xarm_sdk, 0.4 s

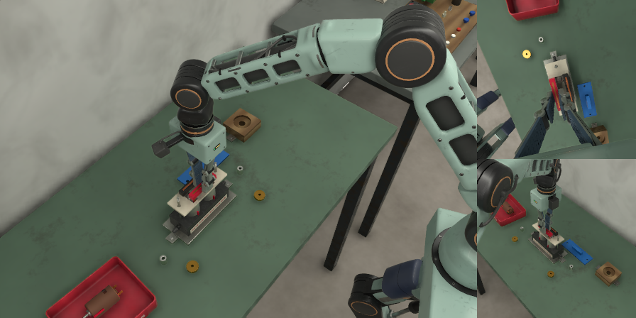R 589 -17 997, 0 0 -100, 93 -36 0, 12. Base. Camera 333 531 1841, 19 -59 -79, -95 -31 1
arm.set_servo_cartesian([588.8, -16.8, 997.4, -179.7, 0.1, 68.9])
arm.set_gripper_position(73)
base.move(0.0, 0.0, 0.0)

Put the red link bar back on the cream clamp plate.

arm.set_servo_cartesian([588.9, -16.7, 976.9, -179.8, 0.1, 68.9])
arm.set_gripper_position(43)
base.move(-0.1, -0.1, 0.0)
